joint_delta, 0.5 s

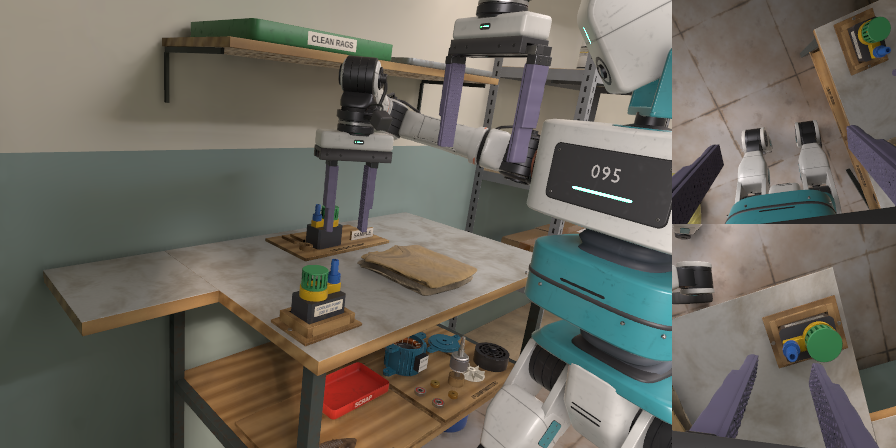R joints 103 55 -84 103 -79 105 151, 441 -273 194, 0 0 -100, 98 -19 0, 53. L joints 140 -1 -100 68 141 -100 69, 369 -51 371, 0 0 -100, 0 -100 0, 128. Torso joints 301. Base. Camera 862 453 431, -47 -84 -27, -88 46 9

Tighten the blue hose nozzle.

R586493453510560505523504 L500500500501500501500500 B500500500
